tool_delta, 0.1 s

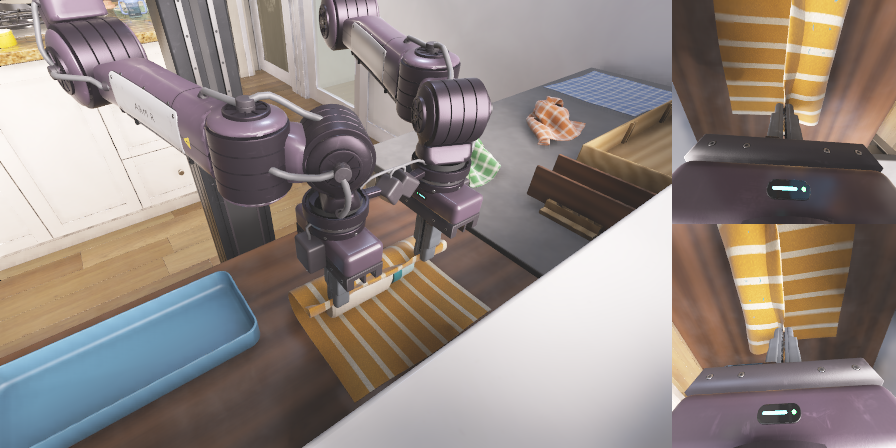R -7 372 308, 0 100 0, 54 1 -84, 2. L 119 373 388, -1 100 0, -54 -1 84, 2. Base. Camera 439, -2 64 77, 100 3 0

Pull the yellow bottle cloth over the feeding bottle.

R499505512500500500503 L500495512501500500501 B500500500
